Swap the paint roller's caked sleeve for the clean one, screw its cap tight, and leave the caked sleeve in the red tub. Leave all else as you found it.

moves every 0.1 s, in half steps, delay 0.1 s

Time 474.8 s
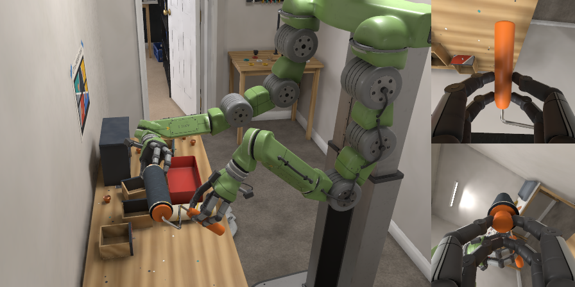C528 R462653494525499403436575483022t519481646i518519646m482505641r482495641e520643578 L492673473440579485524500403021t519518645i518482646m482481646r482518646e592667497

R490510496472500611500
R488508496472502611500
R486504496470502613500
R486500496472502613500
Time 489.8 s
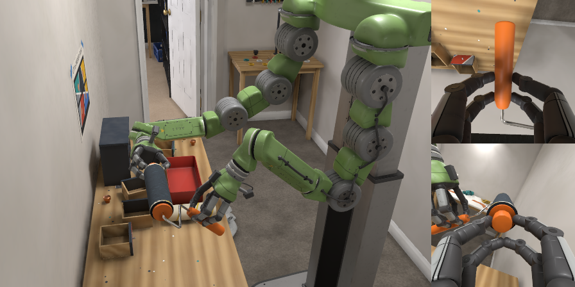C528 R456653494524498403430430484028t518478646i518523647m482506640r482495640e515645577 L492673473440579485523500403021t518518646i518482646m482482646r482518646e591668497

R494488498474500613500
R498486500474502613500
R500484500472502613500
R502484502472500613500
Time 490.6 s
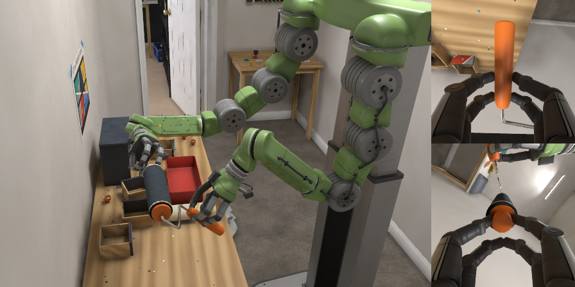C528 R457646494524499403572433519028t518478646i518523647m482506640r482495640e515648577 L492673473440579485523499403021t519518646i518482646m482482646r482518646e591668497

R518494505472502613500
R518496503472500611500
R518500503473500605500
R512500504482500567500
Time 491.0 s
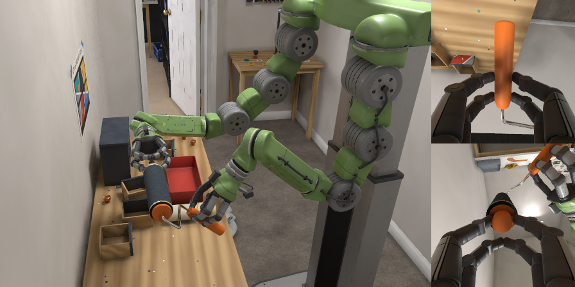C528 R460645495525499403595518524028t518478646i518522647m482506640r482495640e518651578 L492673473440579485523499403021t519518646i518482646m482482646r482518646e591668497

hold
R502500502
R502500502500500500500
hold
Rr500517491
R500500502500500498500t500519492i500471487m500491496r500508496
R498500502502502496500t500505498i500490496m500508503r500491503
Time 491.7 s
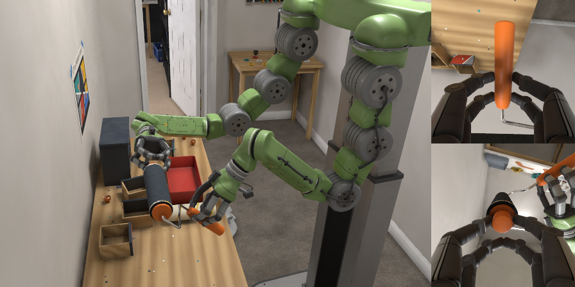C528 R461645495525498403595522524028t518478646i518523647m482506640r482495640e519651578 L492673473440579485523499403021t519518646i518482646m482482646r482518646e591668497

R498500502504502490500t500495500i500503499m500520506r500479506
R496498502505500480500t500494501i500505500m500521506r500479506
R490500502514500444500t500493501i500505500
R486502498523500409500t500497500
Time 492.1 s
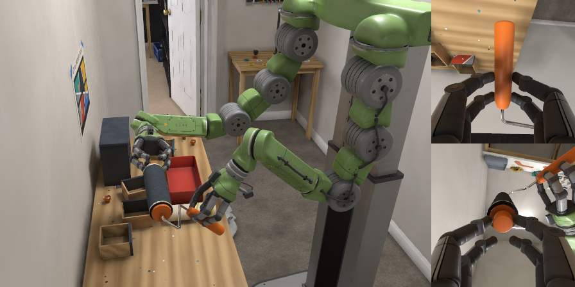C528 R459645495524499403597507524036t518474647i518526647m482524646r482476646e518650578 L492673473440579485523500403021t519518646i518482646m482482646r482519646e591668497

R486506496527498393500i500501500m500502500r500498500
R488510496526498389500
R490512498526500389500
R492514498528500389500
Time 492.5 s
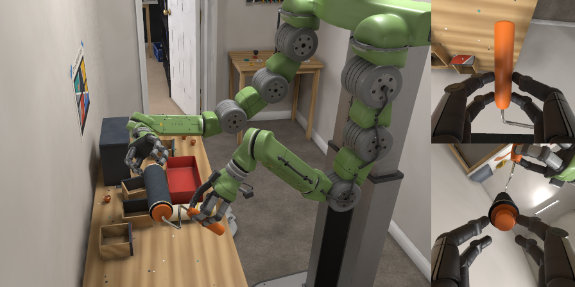C528 R456647494524499403570431518040t518472646i518528647m482527647r482473647e515647577 L492673473440579485523500403021t519518646i518482646m482482646r482519646e591668497

R496516498528498389500
R500516500526498389500
R502518500526498391500
R506518502526498391500
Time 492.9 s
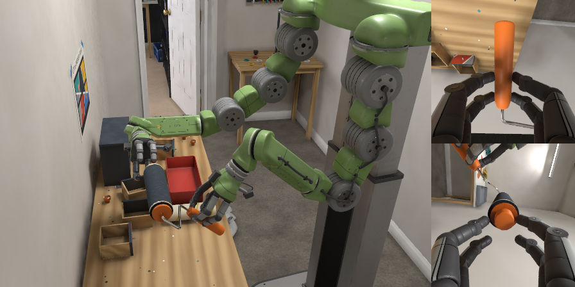C528 R455650494524499403495400500040t518472646i518528647m482527647r482473647e513645576 L492673473440579485523500403021t519518646i518482646m482482646r482519646e591668497

R510516502528500389500
R512516504528500389500
R514512504526498389500
R516508505526498389500
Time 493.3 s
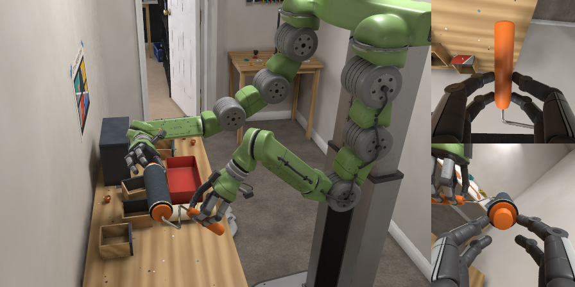C528 R457654494524499403417448480040t518472646i518528647m482527647r482473647e515645577 L492673473440579485523500403021t519518646i518482646m482482646r482519646e591668497

R518506505526498389500
R520504505526500389500
R520498505526500389500
R520494505526498389500
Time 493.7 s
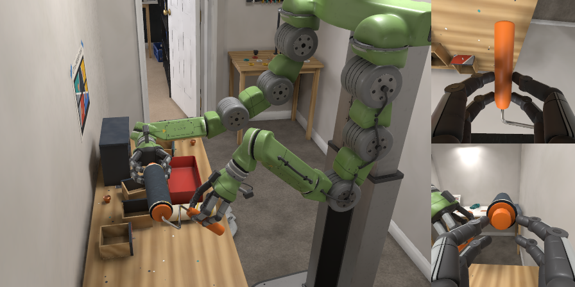C528 R460654495523499403408531477040t518472646i518528647m482527647r482473647e519646578 L492673473440579485523500403021t519518646i518482646m482482646r482519646e591668497

R516490503526498389500
R514488504526498389500
R512486504526498389500
R508484502526498391500
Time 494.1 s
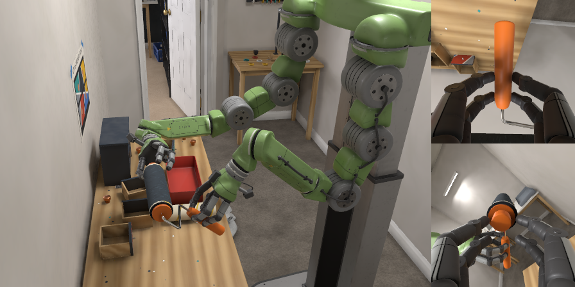C528 R463651496524499403463592490040t518472646i518528647m482527647r482473647e522644579 L492673473440579485523500403021t519518646i518482646m482482646r482519646e591668497

R504484502528498389500
R502484502525498397500
R502490500516500435500e496466498 Le502502500
R502498500505500478500
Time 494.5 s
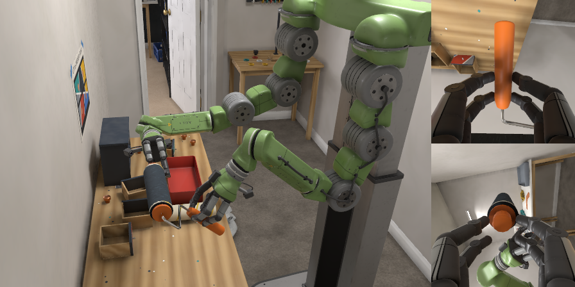C528 R463648496524499403529596506040t518472646i518528647m482527647r482473647e522639579 L492673473440579485523500403021t519518646i518482646m482482646r482519646e591668497

hold
hold
R502500500t500502500i500497500m500497500r500503500
R502500498500498502500t500508500i500491500m500491500r500509500
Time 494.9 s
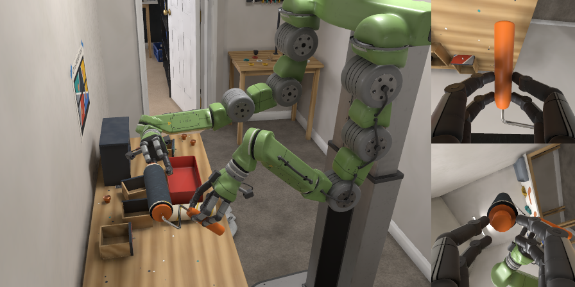C528 R463648496524499403533594507040t518472646i518528647m482527647r482473647e521638579 L492673473440579485523500403021t519518646i518482646m482482646r482519646e591668497

R504500498t500511500i500488500m500488500r500512500
R504500498500498502500t500511500i500488500m500489500r500511500
R504500498500498504500t500499500i500499500m500494500r500506500
R504502500496500514500t500506497i500490496m500494497r500507497
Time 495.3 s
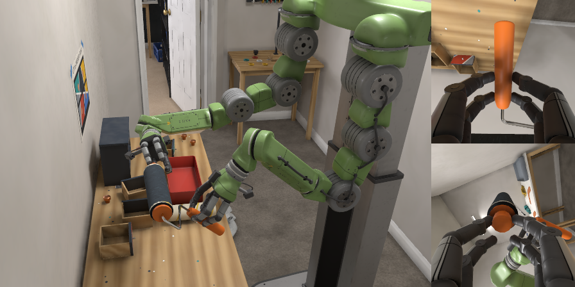C528 R463648495525499403531595507026t518479648i518521648m482515647r482485647e520637578 L492673473440579485523500403021t519518646i518482646m482482645r482519646e591668497

R504510500488500550500t500517493i500476489m500481491r500519491
R502516502477500589500t500526489i500465482m500471483r500529483 L502500502
R500518500472500609500t500529487i500462480m500473483r500527483
R498518498470502613500t500529486i500462479m500475484r500525484
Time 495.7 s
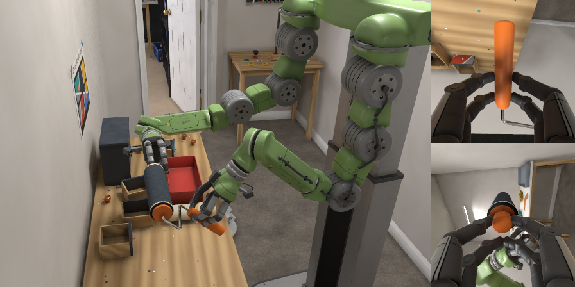C528 R463650495525500403485599496023t518480646i518519646m482505642r482495642e520641578 L492673473440579485523500403021t519518646i518482646m482482646r482519646e591668497

R496516498470502613500m500476485
R492514498472500611500r500524485
R490510496472500611500
R488508496472500613500
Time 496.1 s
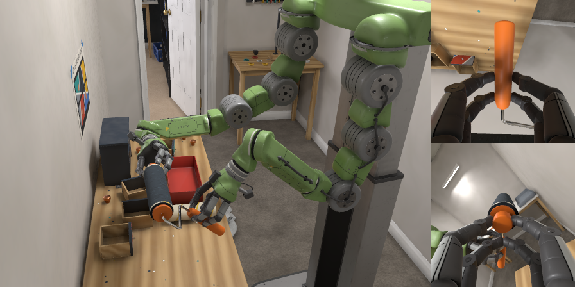C528 R461653495525499403412541477022t518481646i518519646m482505642r482495642e518644578 L492673473440579485523499403021t519518646i518482646m482482646r482519646e591668497

R486504496472502613500
R486500496472502613500
R488496496472500613500
R488494496472500613500
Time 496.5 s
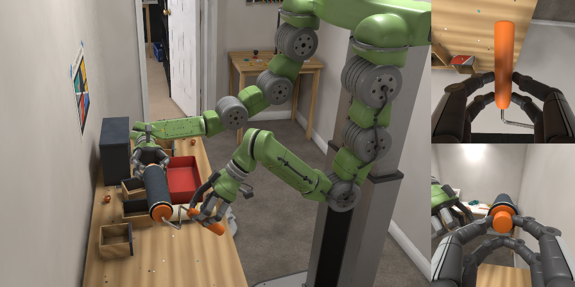C528 R457653494525499403413456478022t518481646i518519646m482505642r482495642e515644577 L492673473440579485523499403021t519518646i518482646m482482646r482519646e591668497

R490490496470500613500
R492486498470500613500
R494484500472502613500
R498484500472502613500
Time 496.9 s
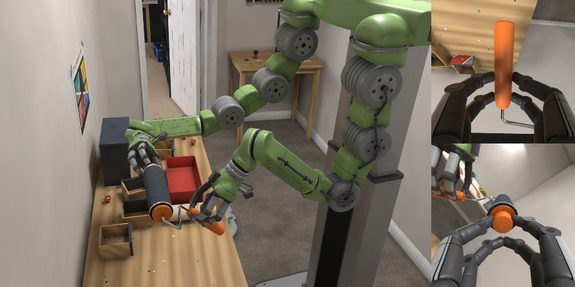C528 R455651493526499403467406492022t518481646i518519646m482505642r482495642e513644576 L492673473440579485524499403021t519518646i518482646m482482646r482519646e591668497

R502482502472502613500
R506482502470500613500
R510484504470500611500
R512486504470500611500
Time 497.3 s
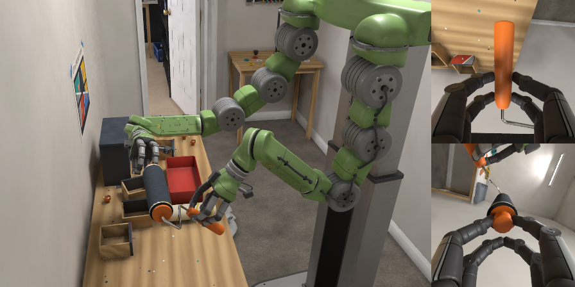C528 R456647493525499403557420516022t518481646i518519646m482505642r482495642e514646576 L492673473440579485524500403021t519518646i518481646m482482646r482519646e591668497

R514490506472502613500
R516492507472502613500
R516496513470500613500
R515500516473500605500
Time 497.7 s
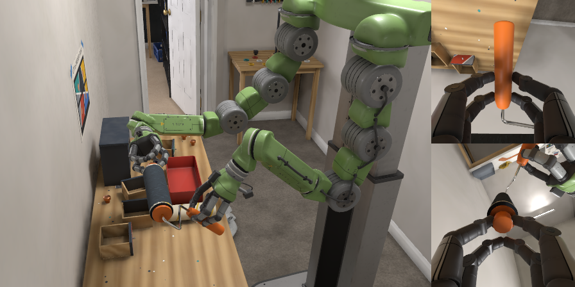C528 R459645495525500403597495525022t518481646i518519646m482505642r482495642e517649578 L492673473440579485524500403021t519518646i518482646m482482645r482519646e591668497

R510500512482500565500
R504500506493500522500
hold
R502502500
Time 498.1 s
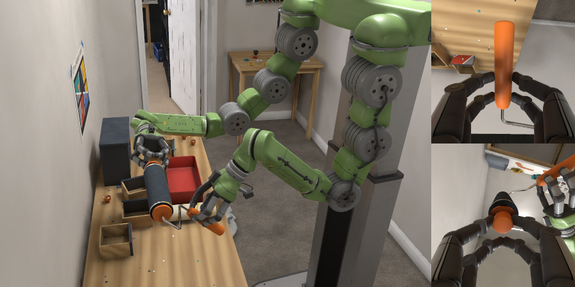C528 R460645496525499403594524524022t518481646i518519646m482505642r482495642e518651578 L492673473440579485523500403021t519518646i518482646m482482645r482519646e591668497

hold
R502500508
R501502516502500500500
R499508524508500496500
R501516530516500489500
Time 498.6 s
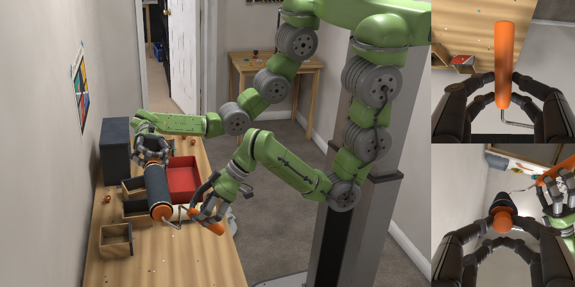C528 R459646499525501403594522524022t518481646i518519646m482505642r482495642e518651580 L492673473440579485523500403021t519518646i518482646m482482645r482519646e591668497

R511532530527502481500
R519548527543506473500
R527562519555512464500
R532572513563516458500
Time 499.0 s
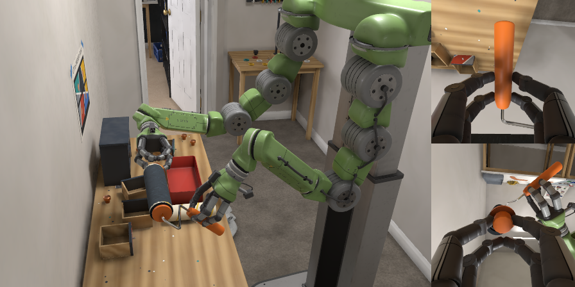C528 R462656505522525406597496522022t518481646i518519646m482505642r482495642e522653582 L492673473440579485523500403021t519518646i518482646m482482645r482519646e591668497

R536576509567522458500 Lt499477490i501533484m501537478r501463479
R534576507567528460500
R534578507567534464500
R536578507567538468500
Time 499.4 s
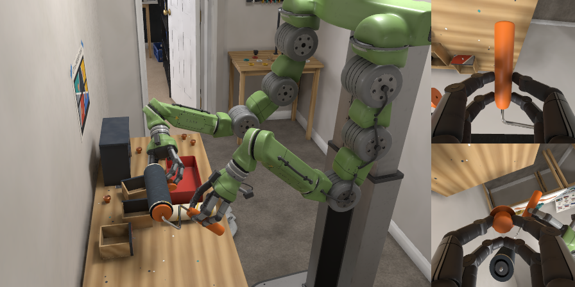C528 R469675507518563424592462490022t518481646i518519646m482505642r482495642e529655579 L492673473440579485523500403021t518519646i518482646m482482646r482519646e591668497

R536576507565544472500
R536578507563550476500
R536580505561554482500
R534580505560556488500
